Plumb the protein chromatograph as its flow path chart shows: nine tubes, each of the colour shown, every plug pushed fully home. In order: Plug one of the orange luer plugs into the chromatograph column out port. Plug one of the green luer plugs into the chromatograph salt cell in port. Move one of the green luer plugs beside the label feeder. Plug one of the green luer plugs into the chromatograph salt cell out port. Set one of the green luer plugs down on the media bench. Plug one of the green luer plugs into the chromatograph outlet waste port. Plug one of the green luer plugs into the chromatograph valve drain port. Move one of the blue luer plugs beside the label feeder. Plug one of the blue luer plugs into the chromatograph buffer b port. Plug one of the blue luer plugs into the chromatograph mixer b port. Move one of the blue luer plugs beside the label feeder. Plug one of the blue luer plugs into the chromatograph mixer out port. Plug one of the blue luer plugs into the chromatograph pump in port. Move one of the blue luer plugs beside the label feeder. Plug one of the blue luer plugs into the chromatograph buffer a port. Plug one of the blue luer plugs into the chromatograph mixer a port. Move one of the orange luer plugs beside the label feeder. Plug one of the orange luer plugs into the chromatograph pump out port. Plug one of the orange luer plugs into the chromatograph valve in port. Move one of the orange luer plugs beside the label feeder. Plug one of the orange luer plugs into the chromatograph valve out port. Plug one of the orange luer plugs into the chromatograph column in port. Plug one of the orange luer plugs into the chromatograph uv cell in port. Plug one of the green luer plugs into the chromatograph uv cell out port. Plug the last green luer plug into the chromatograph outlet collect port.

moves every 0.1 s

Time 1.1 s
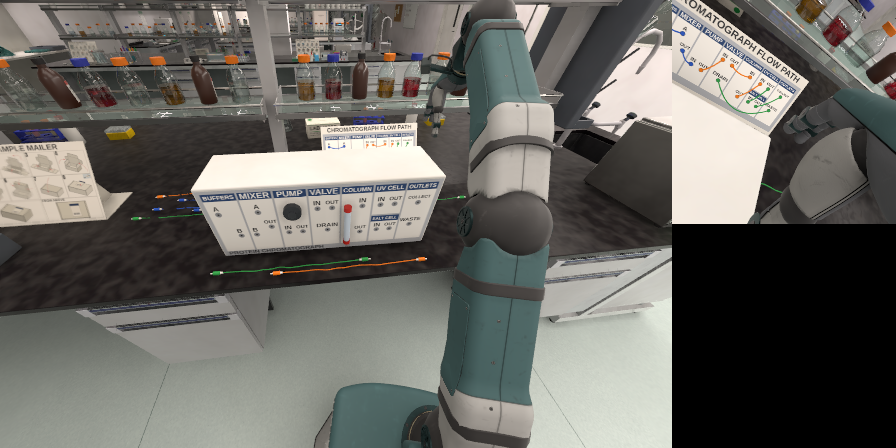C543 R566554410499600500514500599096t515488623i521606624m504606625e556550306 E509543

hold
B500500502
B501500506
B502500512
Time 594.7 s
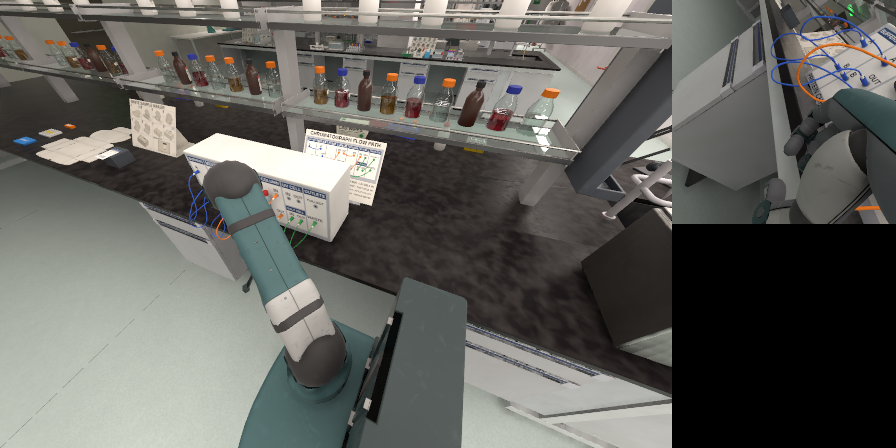C545 R418691384493591541426468559016t517525606i517569608m506544574e454561336 E434546

R506555495513488486500
R507556496513488486500
R507556497513488486500
R508555497513489487500
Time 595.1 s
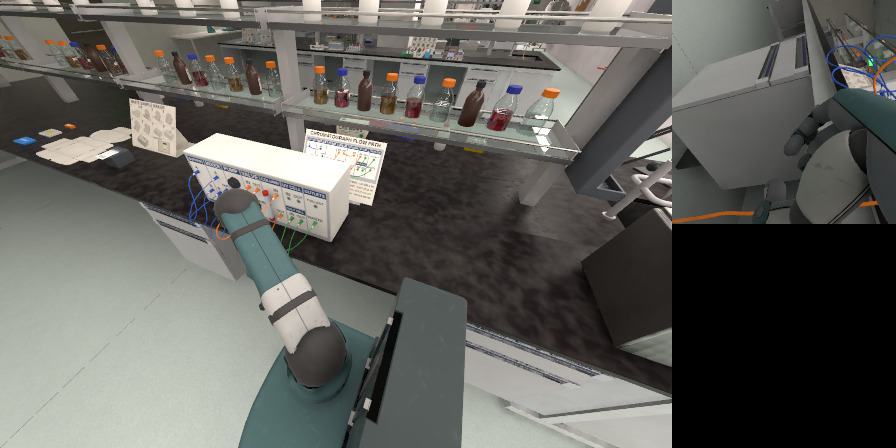C545 R421715383503581558411475539016t517525606i517569608m506544574e445585347 E434546

R508555496514489487500
R508556496514489486500
R508556497513489486500
R509556498513490486500
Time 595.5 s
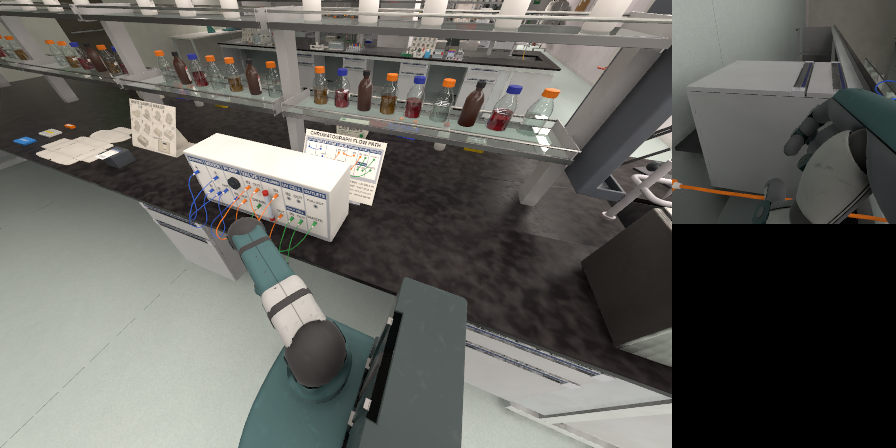C545 R425738383507567574403488520016t517525606i517569608m506544574e441613352 E434546

R509555498512491487500
R509551502509494490500
R509545506506498493500
R508534508
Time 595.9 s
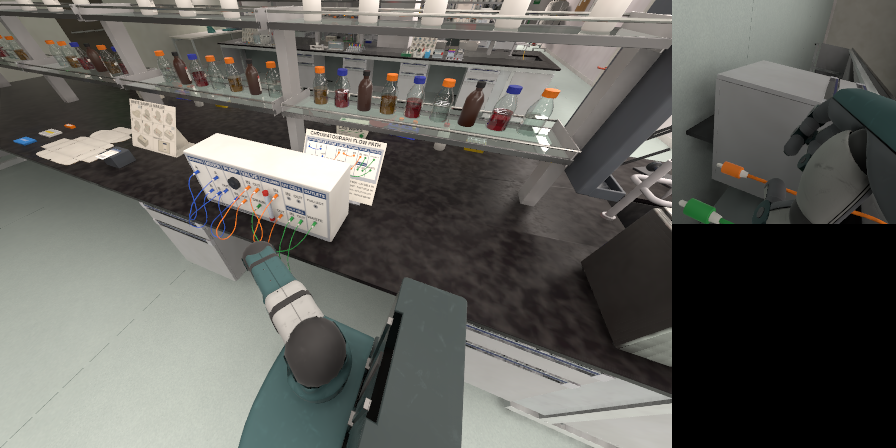C545 R429759385510556582401500513016t517525606i517569608m506544574e444637351 E434546

R506523507501501499500
R503512504500501500500
hold
hold
hold
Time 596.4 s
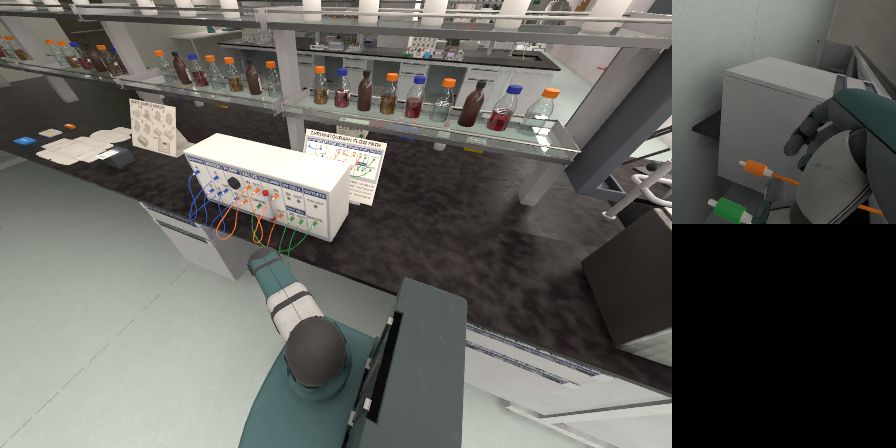C545 R430763386512555583401500514016t517525606i517569608m506544574e446643351 E434546

R497505506501500500500
R493511513502500500500
R491515518502500500500
R491514520502501501500
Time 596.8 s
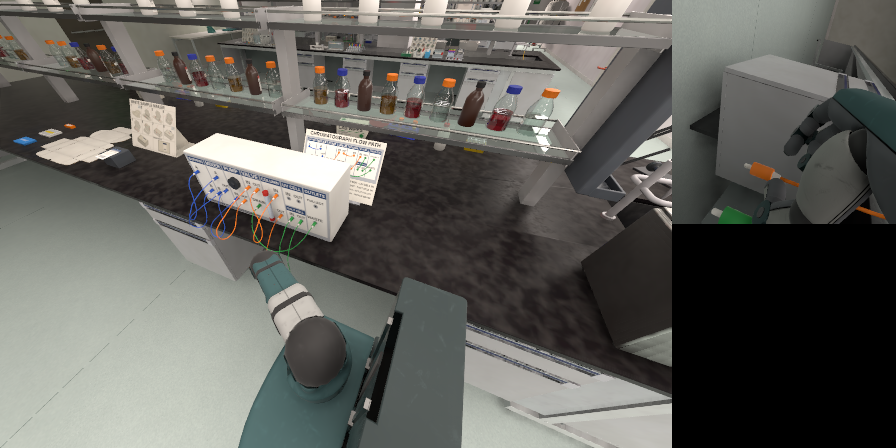C545 R428767391512553584401500514016t517525606i517569608m506544574e448647350 E434546

R494510520
R498505518501502500500t500502500i500499500
R500502515t500504499i500496499m501500499
R501500511500501500500t500503500i500497500m501500500
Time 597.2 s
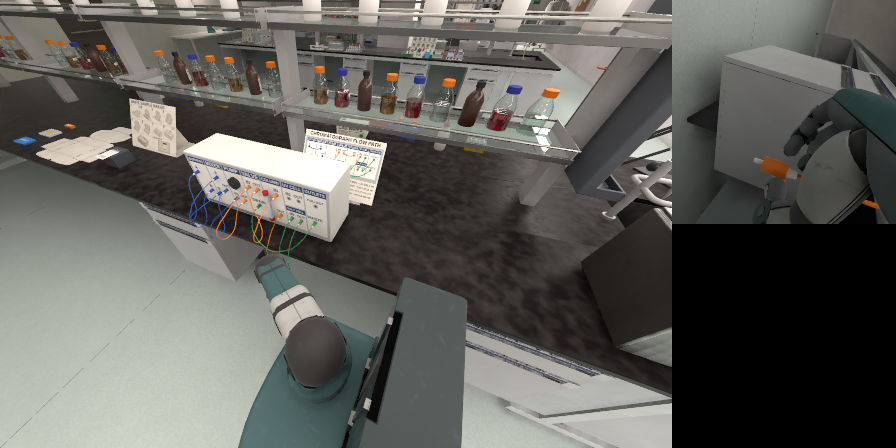C545 R426770399513552584401499516014t518527606i517568608m506544574e450651349 E434546

R501499506500501500500t500504499i501496499m500500499
Rt500500501i500499501m500500501
Rt500502499i501496499m500500499
Rt500501501i500496501m500500501
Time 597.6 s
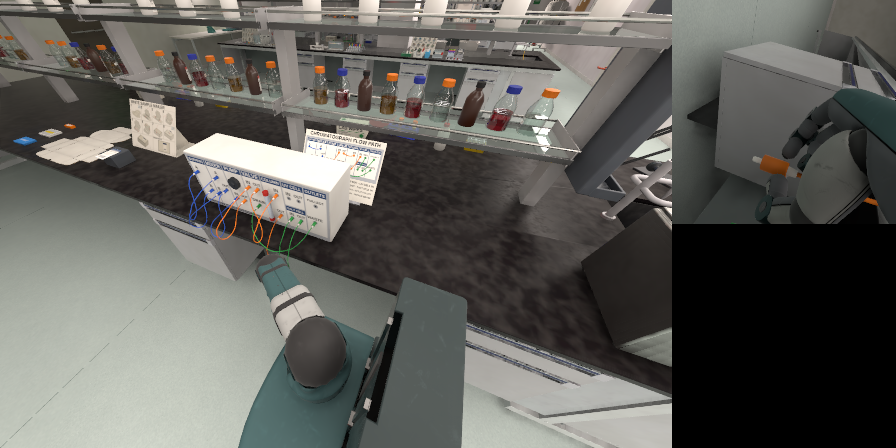C545 R427770401514552584401499517009t518529606i518565608m506544574e451651350 E434546

Rt500503500i500495500
Rt500503501i500496501
Rt500504500i500495500
Ri501495500
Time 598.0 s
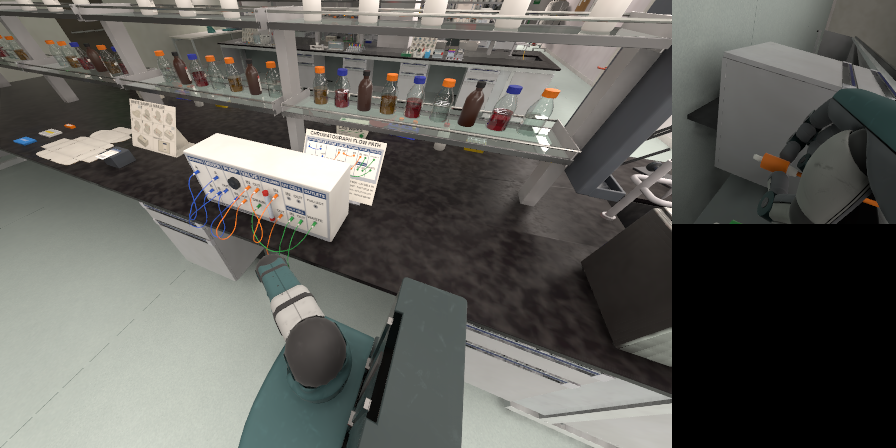C545 R427770401514552584401499517004t518532607i518560608m506544574e451651350 E434546

Ri500497500
Rt501505497i502494496m500500498
Rt502512493i503488492m500500497
Rt502517490i503483488m500500497
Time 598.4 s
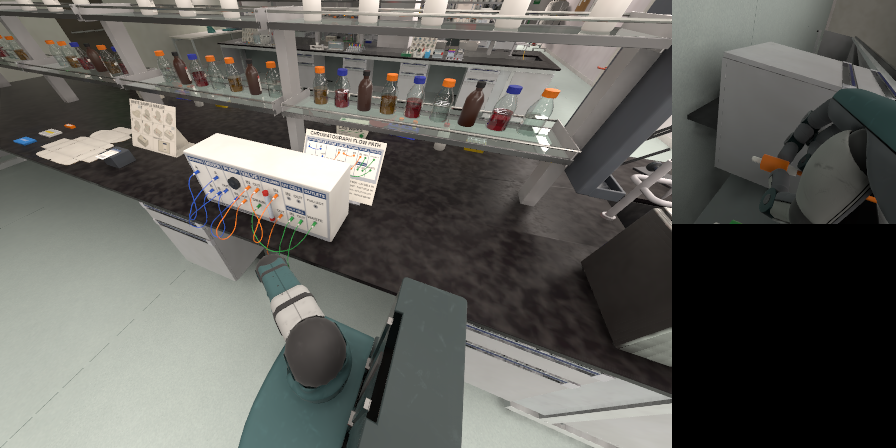C545 R427770401514552584401499517001t518534606i521557608m506544573e451651350 E434546

Rt502517490i501483489m500500497
Ri497484490m500500497
Ri501484490m500500497
Ri503483489m500500497
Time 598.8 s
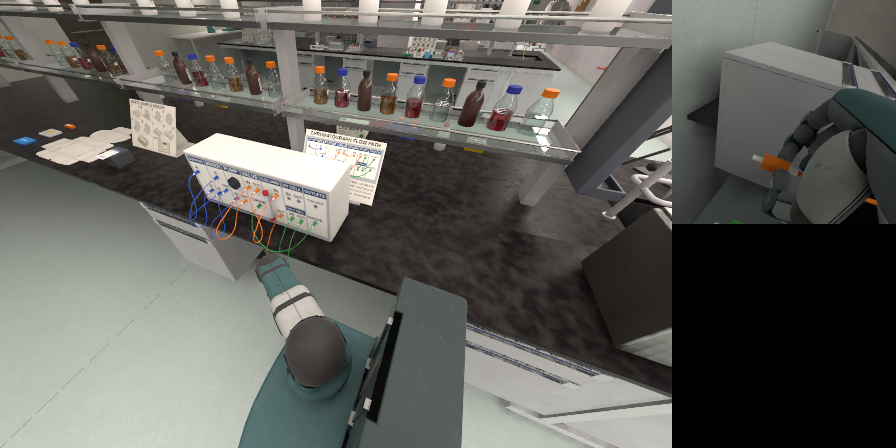C545 R427770401514552584401499517000t517535606i519556608m506544569e451651350 E434546

Rt503517490m500500497
hold
Rm500500497
hold
hold
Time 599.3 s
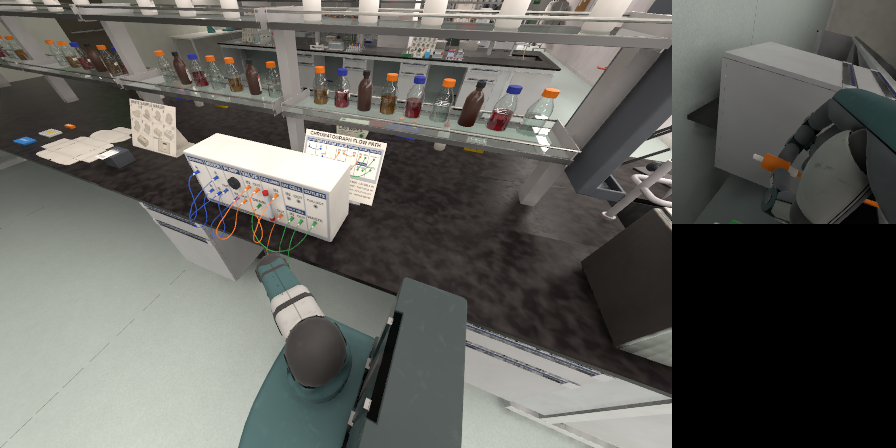C545 R427770401514552584401499517000t517535606i519556608m506544565e451651350 E434546

R497489494496502504500m500501498
R494476488491504509500
R492464484487506513500
R492456483485508516500
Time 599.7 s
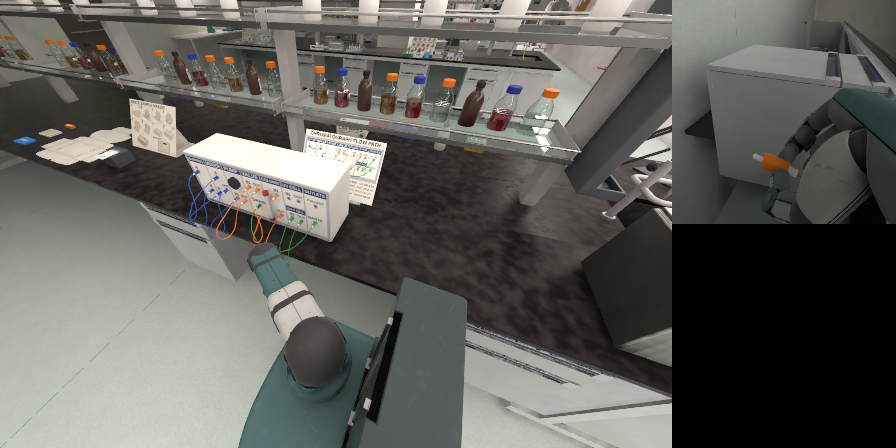C545 R424759395511565575404488524000t517535606i519556608m506545563e447640352 E434546

R493449487484510517500
R495445493484512517500
R497444499484513516500
R498444502484514516500
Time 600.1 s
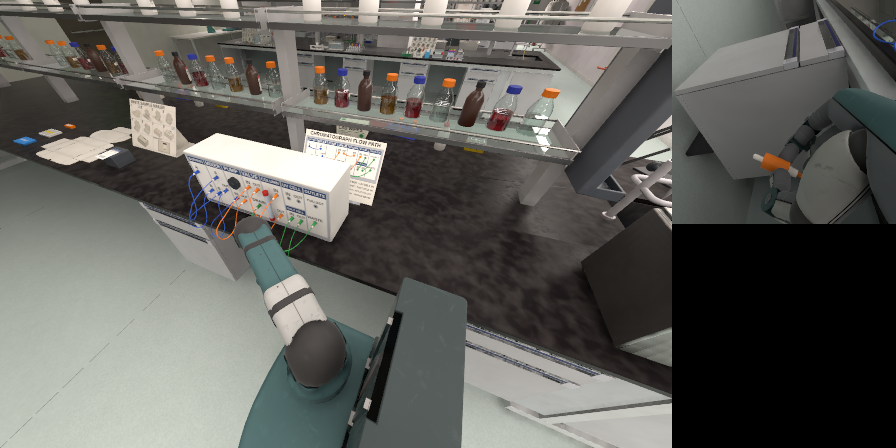C545 R422736391504583556415473545000t517535606i519556608m506545563e444614354 E434546

R498444503484514516500
R498444502484514516500
R498444502485515515500
R498444502485515515500
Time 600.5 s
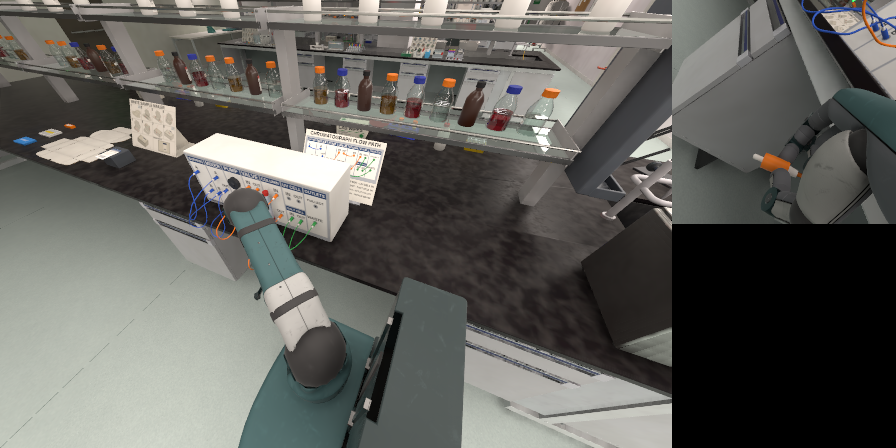C545 R420716391495592539431469565000t517535606i519556608m506545563e448587351 E434546

R499444503485515515500
R499445502485516515500
R499445502486516515500t502517490i504483488
R498446502486516514500
